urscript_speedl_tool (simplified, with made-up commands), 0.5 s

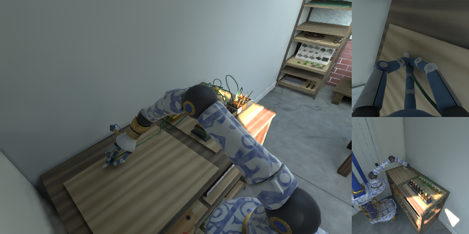R -299 654 517, -65 67 -36, 54 74 40, 1, tips 0 -13 147, 6 2 148, -6 2 148. Base. Camera 1537, -2 63 78, 100 3 0

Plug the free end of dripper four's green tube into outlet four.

speedl(in_tool([0.000, -0.017, -0.019, -0.02, 0.01, -0.03]), a=5)
rq_move(248)
set_thumb([0.000, 0.000, 0.000])
set_index([0.000, 0.000, 0.000])
set_middle([0.000, 0.000, 0.000])
set_base([0.000, 0.000, 0.000])
